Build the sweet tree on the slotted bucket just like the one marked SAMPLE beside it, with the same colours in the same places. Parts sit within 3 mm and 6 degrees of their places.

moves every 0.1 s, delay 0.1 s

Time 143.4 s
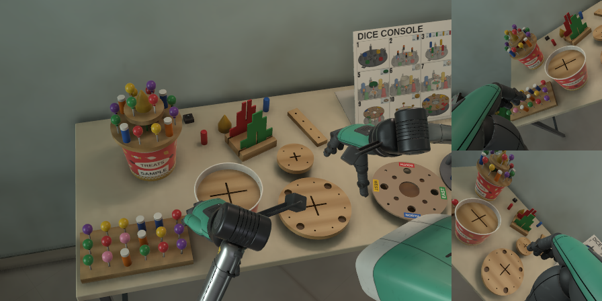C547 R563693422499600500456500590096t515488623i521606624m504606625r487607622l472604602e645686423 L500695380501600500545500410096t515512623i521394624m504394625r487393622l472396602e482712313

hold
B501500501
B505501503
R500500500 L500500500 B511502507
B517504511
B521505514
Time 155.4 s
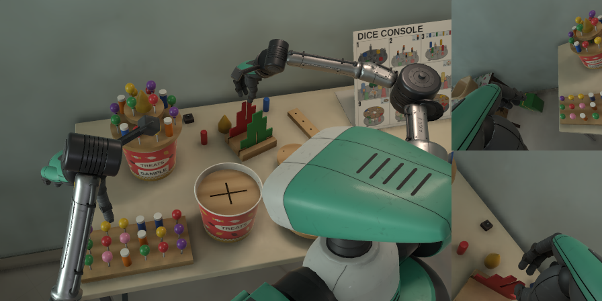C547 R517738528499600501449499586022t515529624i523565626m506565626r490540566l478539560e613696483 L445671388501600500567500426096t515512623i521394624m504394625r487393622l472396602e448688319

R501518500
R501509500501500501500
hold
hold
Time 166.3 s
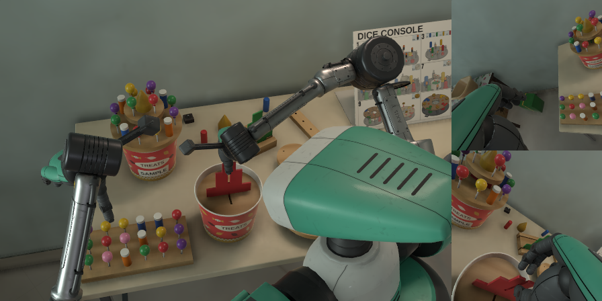C547 R503722452499600507493493599023t515528624i524565625m506565625r490541563l478540558e578663467 L445671388501600500567500426096t515512623i521394624m504394625r487393622l472396602e448688318

Rr500500502
hold
R500493500r500499501l501500501
R500483500r500499501
R502472504500497500500
R506467512499494499500
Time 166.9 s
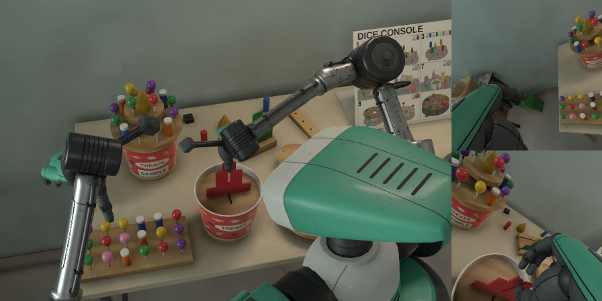C547 R503719452499600507492493599023t515528624i524566625m506565625r490541565l479539559e579662466 L445671389501600500567500426096t515512623i521394624m504394625r487393622l472396602e448688318

R511477526499491499500
R517499540498491499500e539513518
R521517548498491500500e544521521
R522523551498491500500e545526520
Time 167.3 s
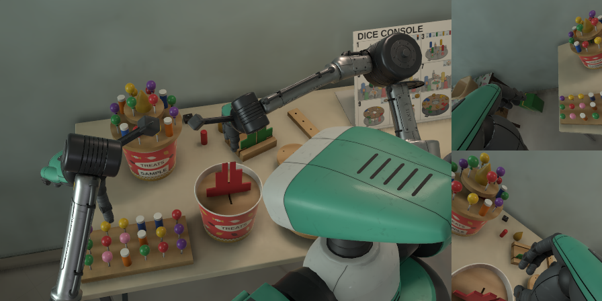C547 R508712464499600505481495598023t515528624i524566625m506565625r490540566l479539559e594666472 L445671388501600500567500426096t515512623i521394624m504394625r487393622l472396602e448688318

R522523551499491500500e544529517
R522523550499491500500e542529512
R522523550499491500500e540529508
R522523550499491500500e538529505
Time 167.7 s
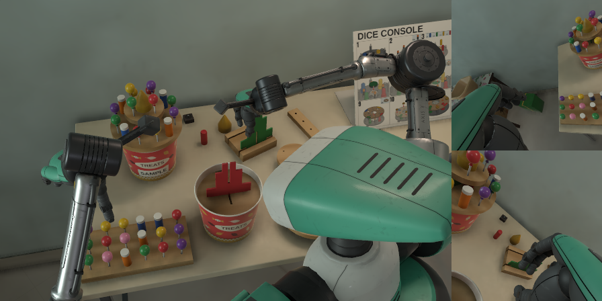C547 R516722484499600502468497595023t515528624i524566625m506565625r490540566l479539559e611678478 L445671388501600500567500426096t515512623i521394624m504394625r487393622l472396602e448688319

R522523551499491500500e534529503
R522523551499491499500e529526501
R521521549499491500500e524523499
R519520544499492500500e519518498
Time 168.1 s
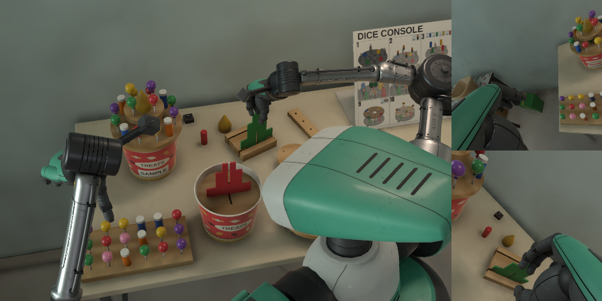C547 R525731505500600501457499590023t515528624i524566625m506565625r490540566l479539559e623688478 L445671388501600500567500426096t515512623i521394624m504394625r487393622l472396602e448688318

R516517538500493500500e515514498
R513513530500495500500e511510498
R509508519500497500500
R504504508
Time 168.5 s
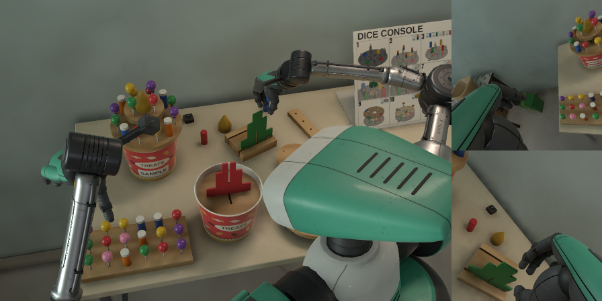C547 R531737519500600500449500586023t515528624i524566625m506565625r490540566l479539559e627692478 L445671389501600500567500426096t515512623i521394624m504394625r487393622l472396602e448688319

hold
hold
hold
R501508500
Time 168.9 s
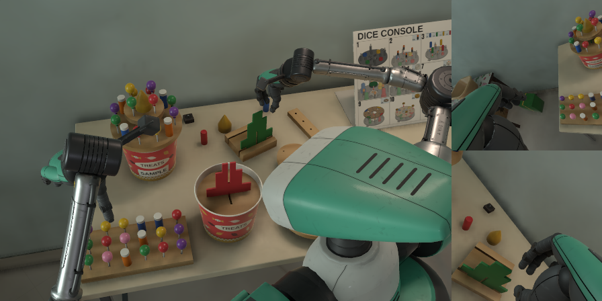C547 R532738521500600500448500586023t515528624i524566625m506565625r490540566l479539559e627693478 L445671388501600500567500426096t515512623i521394624m504394625r487393622l472396602e448688319

R501518501
R501526501500499500500
R501527501500499501500
R501528501
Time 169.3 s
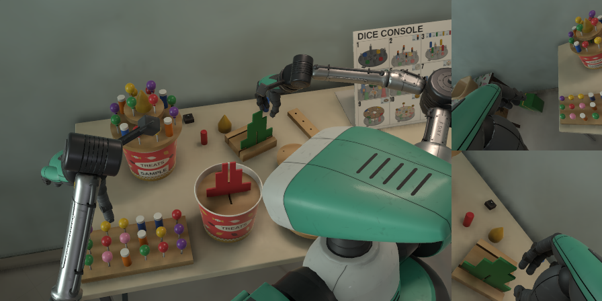C547 R532745521500600500448500585023t515528624i524566625m506565625r490540566l479539559e628695478 L445671389501600500567500426096t515512623i521394624m504394625r487393622l472396602e448688319

R501528501
R501528501e498504502
R502528501499500500500e499503501
R501524501
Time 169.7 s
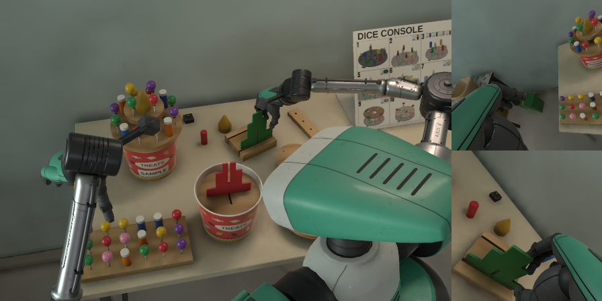C547 R532757521500600499448500585023t515528624i524566625m506565625r490540566l479539559e628697479 L445671388501600500567500426096t515512623i521394624m504394625r487393622l472396602e448688319

R501519500
R501511500
hold
R500500500
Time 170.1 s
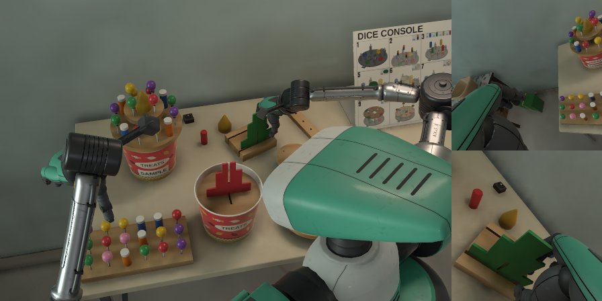C547 R533763522500600499448501585023t515528624i524566625m506565625r490540566l479539559e627699479 L445671389501600500567500426096t515512623i521394624m504394625r487393622l472396602e448688319

hold
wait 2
Rt500501500i500498500m500498500
Rt500504500i500495500m500496500
hold
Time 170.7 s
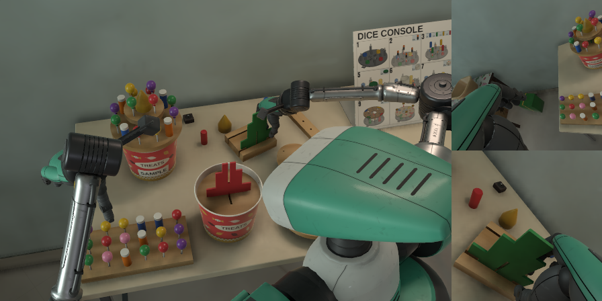C547 R532763522500600499448501585019t515529624i524564625m506563625r490540566l479539559e627699479 L445671388501600500567500426096t515512623i521394624m504394625r487393622l472396602e448688319

Ri500495500m500496500
Rt500503500i500495500m500496500
Ri500495500m500496500
Rt500503500i500495500m500496500
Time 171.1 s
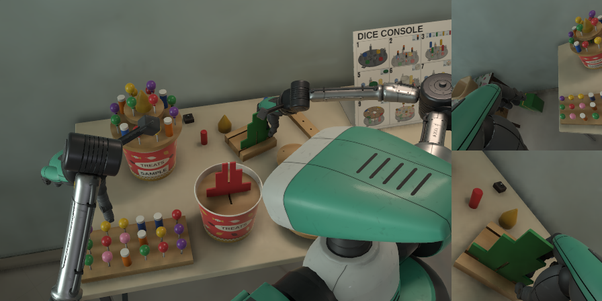C547 R532763522500600499448501585010t515533624i524557625m506558625r490540566l479539559e627699479 L445671388501600500567500426096t515512623i521394624m504394625r487393622l472396602e448688319

Rt500503501i500495500m500496501
Rt500503501i500495500m500496501
Rt500504500i500496500m500495500
R500498500t500506500i500498500
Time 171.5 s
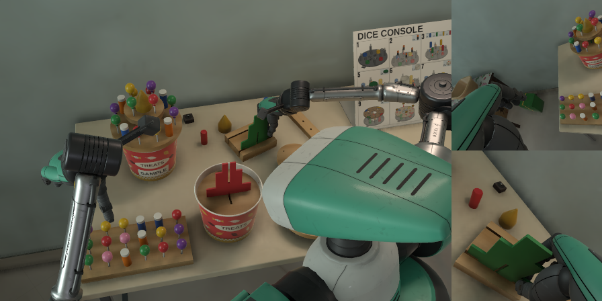C547 R532763522500600499448501585002t515536625i524553626m506553626r490540566l479539559e627699479 L445671388501600500567500426096t515512623i521394624m504394625r487393622l472396602e448688319

R500489500t500505499i499497499m500498499
R500478499500499500500t501510496i498494497m499496497r500500498l500500498
R498467496500498500500t501515494i498492496m499494496r500500497
R495460491500495500500t501515494l500500497
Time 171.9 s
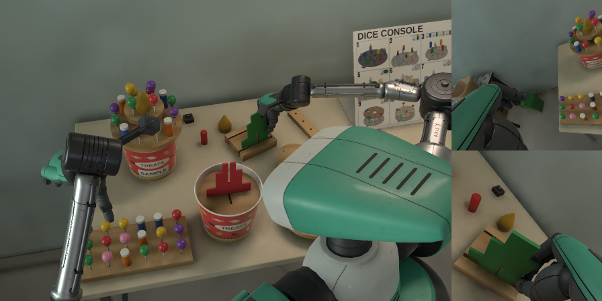C547 R532758522500600499447501585000t515537625i524552626m506552625r490540564l479539558e628698479 L445671389501600500567500426096t515512623i521394624m504394625r487393622l472396602e448688319

R490458480500489500500i498492497r500500497
R484459469500483500500m500494497r500500497l501501498e500486497
R481460463500480500500l501501498
R480460461500480500500r500500497l500501498
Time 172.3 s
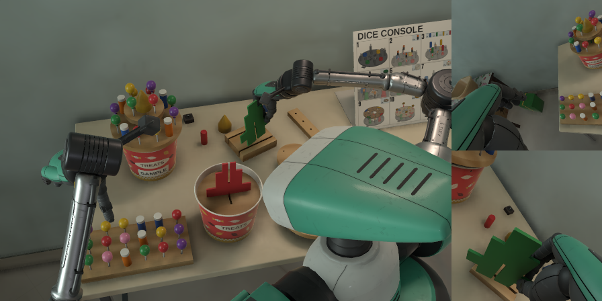C547 R527739511500600500431500572000t515538624i524551625m507552625r490540561l479540555e628693478 L445671389501600500567500426096t515512623i521394624m504394625r487393622l472396602e449688318

R480462461499480500500
R479462461499479500500r500501497l500500498
R480461462500479500500
R480461462500479500500l500501498
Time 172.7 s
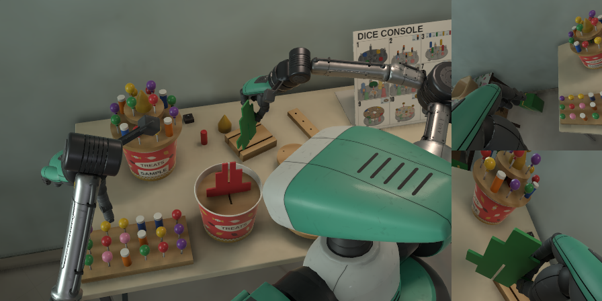C547 R519724495500600500413500550000t515538624i524551625m507552625r490541557l479540553e624688478 L445671389501600500567500426096t515512623i521394624m504394625r487393622l472396602e448688318

R480461462499479500500e484482500
R480461462499480500500r499501499e481480499
R480461462499480501500e479481499
R480461462500480501500e478483499
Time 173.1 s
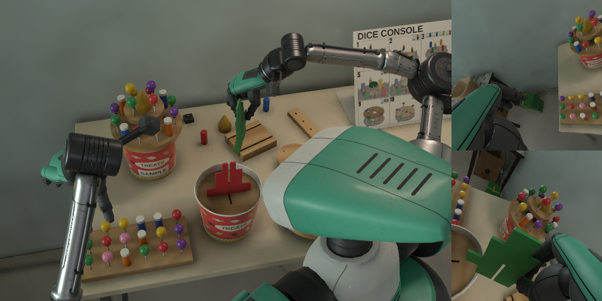C547 R511709479500600500403500524000t515538624i524551625m507552625r490542556l478542552e617681478 L445671388501600500567500426096t515512623i521394624m504394625r487393622l472396602e448688319

R480461462500479500500e474482498
R481465463500479500500e473485498
R484482469499479500500e478493500
R488502477499480500500e485502503
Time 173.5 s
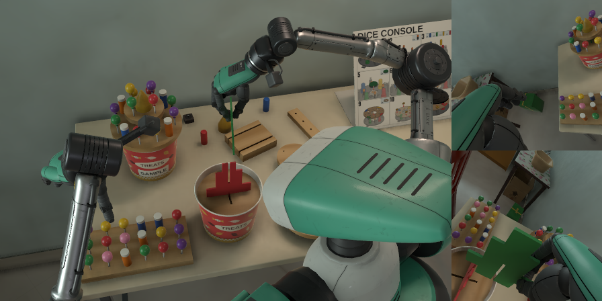C547 R504696465500600501400500494000t515538624i524551625m507552625r490542556l478542552e607675477 L445671388501600500567500426096t515512623i521394624m504394625r487393622l472396602e448688319

R494517488499485500500
R498519496499492501500
R501514500499497501500
R501506500
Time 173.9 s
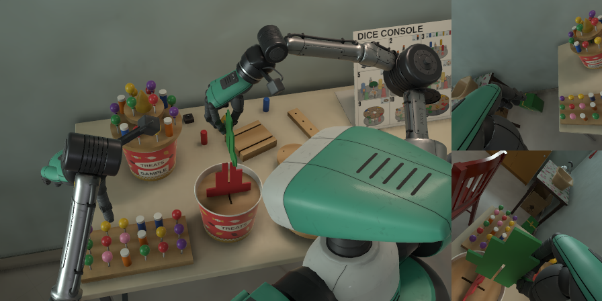C547 R502702462500600500402500480000t515538624i524551625m507552625r490542556l478542552e605678479 L445671389501600500567500426096t515512623i521394624m504394625r487393622l472396602e448688319

R501501500500500500500
hold
Rt502515495m499494498r500501499l500500499
R500500500499501500500
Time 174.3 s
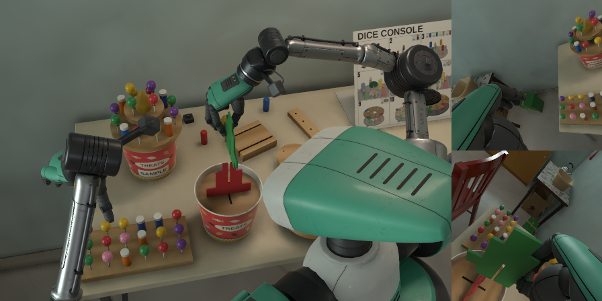C547 R502703462500600500402500480000t515538624i524551625m507552625r490542556l478542551e605678479 L445671388501600500567500426096t515512623i521394624m504394625r487393622l472396602e448688319

R500500499497501500500
R499501498495502500500
R499501498493503501500
R499502498493503501500
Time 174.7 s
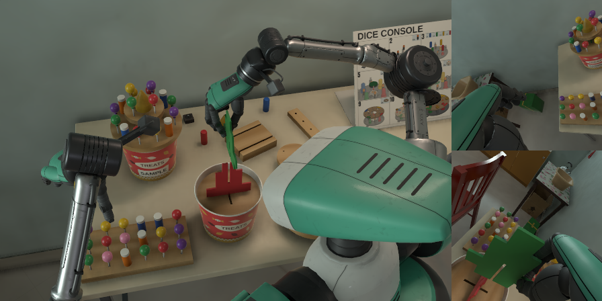C547 R502703461500600495402499482000t515538624i524551625m506552626r490543556l478542551e605679479 L445671388501600500567500426096t515512623i521394624m504394625r487393622l472396602e448688319

R500501498494502501500
R500501499496501500500
R500500499498501500500
hold
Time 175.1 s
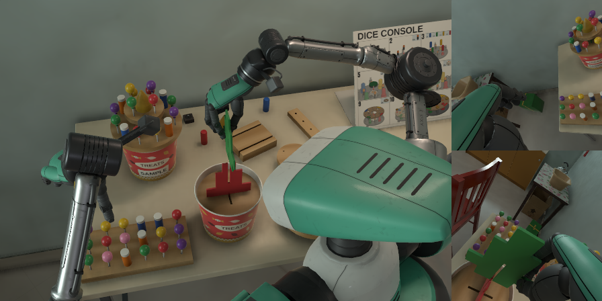C547 R502704460499599487401497485000t515538624i524551625m506552626r490543556l478542551e606681480 L445671388501600500567500426096t515512623i521394624m504394625r487393622l472396602e448688319

hold
hold
R501500500501500501500
R502502500502500503500
R502504499503500504500
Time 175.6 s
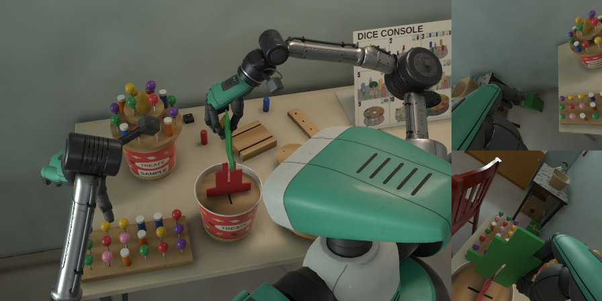C547 R502704460497599489401495485000t515538624i524551625m506552626r490543556l478542551e607681480 L445671388501600500567500426096t515512623i521394624m504394625r487393622l472396602e448688319

R501505500
R500506500
R500506500
R500506500
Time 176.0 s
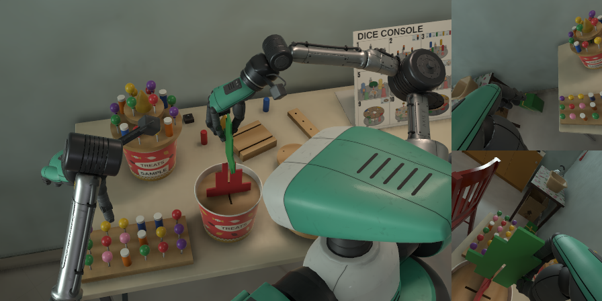C547 R502706460495599491401493485000t515538624i524551625m506552626r490543556l478542551e609682480 L445671388501600500567500426096t515512623i521394624m504394625r487393622l472396602e448688319

R500505500
R500505500
R500506500
R500506500
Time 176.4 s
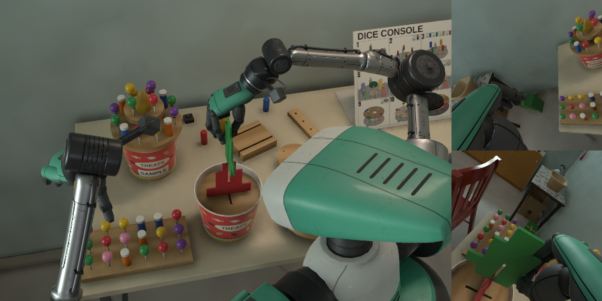C547 R502709461495599491401494485000t515538624i524551625m506552626r490543556l478542551e609683480 L445671388501600500567500426096t515512623i521394624m504394625r487393622l472396602e448688319

R500506500
R501505499e502498499
R501505499
R500505500
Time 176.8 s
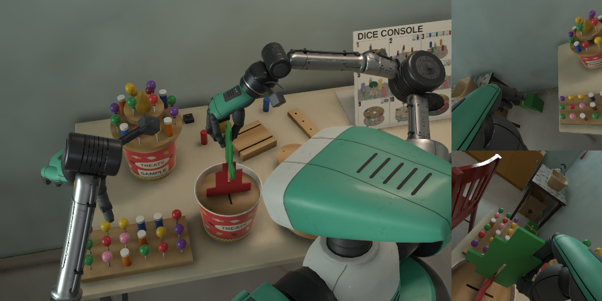C547 R502711460495599491401493485000t515538624i524551625m506552626r490543556l478542551e609683480 L445671389501600500567500426096t515512623i521394624m504394625r487393622l472396602e449688318

R500506500
R500506500
R500505500
R500506500
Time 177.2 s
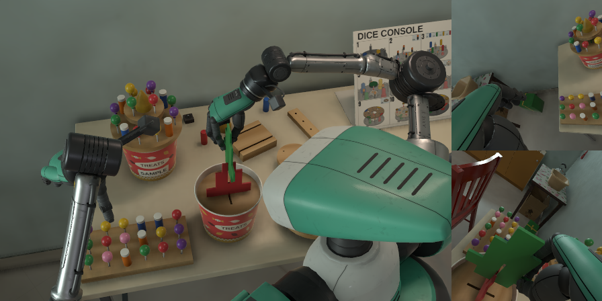C547 R502714461495599491401494485000t515538624i524551625m506552626r490543556l478542551e610684481 L445671389501600500567500426096t515512623i521394624m504394625r487393622l472396602e448688318

R501505500
R501506500
R500505500
R500506500t503514495i498492497m499493496
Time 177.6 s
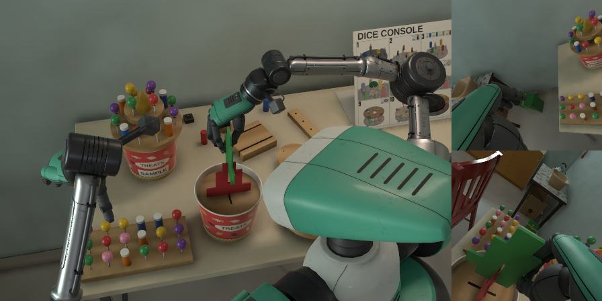C547 R502716461495599491401494485000t515538624i524551625m506552626r490543556l478542551e610685481 L445671388501600500567500426096t515512623i521394624m504394625r487393622l472396602e448688318

R500505500
R500506500
R500505500
R500506500
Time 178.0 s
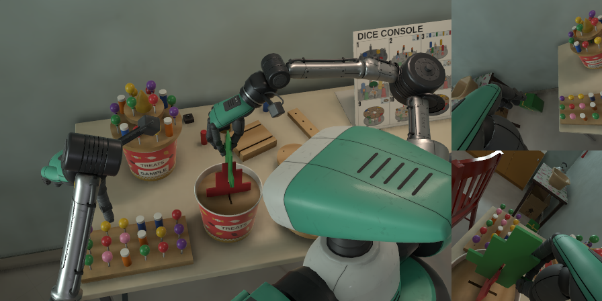C547 R502718461495599491401493485000t515537624i524551626m506552625r490543556l478542551e610686481 L445671388501600500567500426096t515512623i521394624m504394625r487393622l472396602e448688318

R501505500
R501506499
R500506499
R500505500m500495497
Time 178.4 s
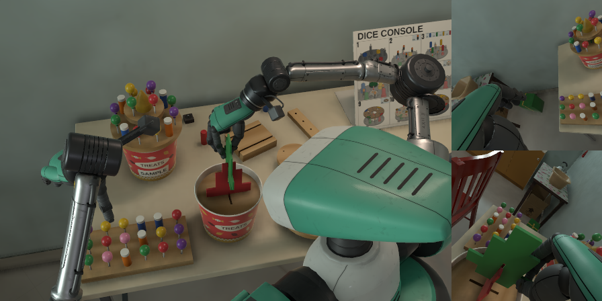C547 R502721461495599491401494485000t515537624i524551626m506552625r490543556l478542551e610687481 L445671388501600500567500426096t515512623i521394624m504394625r487393622l472396602e448688318

R500502500
hold
hold
R500500500499500500500
R499502500497499499500
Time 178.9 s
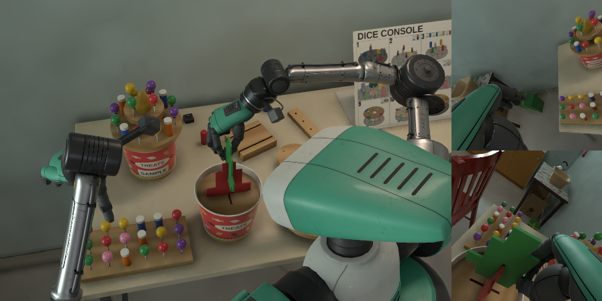C547 R502722461495599491401494485000t515538624i524551626m506552625r490543556l478542551e610687482 L445671388501600500567500426096t515512623i521394624m504394625r487393622l472396602e448688318

R499504501496499499500
R499505501
R500506500
R501506500
